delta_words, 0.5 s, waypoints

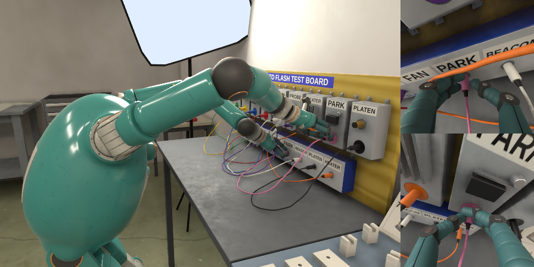R 418 253 912, 83 52 21, 44 -36 -82, 0, tips 0 -10 144, 12 -2 142, -12 17 147. L 349 383 1129, 75 56 35, 18 35 -92, 13, tips 0 15 144, 12 -11 145, -12 -19 146. Base. Camera 462, 0 25 97, 100 2 0

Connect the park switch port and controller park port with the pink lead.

R left 17 up 4 near 5 tipaway 0 open 36t500484501i500527504m500510500 L left 30 up 5 near 10 tipaway 0 open 24t500512502i500485502m500492500 B500500500
